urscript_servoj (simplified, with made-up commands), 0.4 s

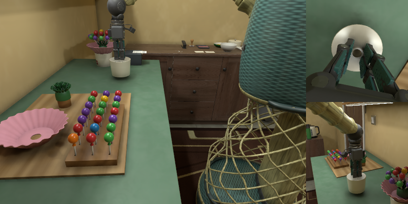R joints 124 14 43 92 -52 -59 38, 787 -10 124, 0 -1 -100, -26 97 -1, 24. Torso joints 613. Camera 372 925 380, 21 -86 -46, -97 -25 2
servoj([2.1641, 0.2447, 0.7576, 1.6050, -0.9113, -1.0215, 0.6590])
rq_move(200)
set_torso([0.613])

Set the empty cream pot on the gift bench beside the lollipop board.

servoj([2.2186, 0.1896, 0.7968, 1.6981, -0.8961, -0.9977, 0.7786])
rq_move(254)
set_torso([0.614])
